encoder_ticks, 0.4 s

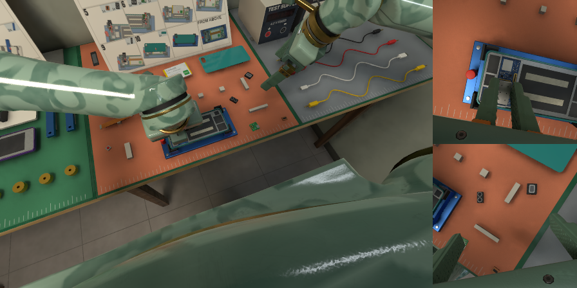R joints 58 77 -52 127 -123 80 -21, 448 -292 118, 31 29 -91, 70 -71 1, 110. L joints 99 8 -107 116 -145 97 83, 398 -12 53, 29 0 -96, 0 -100 0, 16. Torso joints 271. Base. Camera 150 -22 480, 38 -15 -91, -36 -93 0
2713,2927,1455,3492,649,2955,1812,110,3177,2145,827,3365,401,3150,2990,16,271,0,0,2048

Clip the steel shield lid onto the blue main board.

2713,2927,1455,3492,649,2955,1812,110,3167,2143,819,3359,392,3144,2994,12,271,0,0,2048
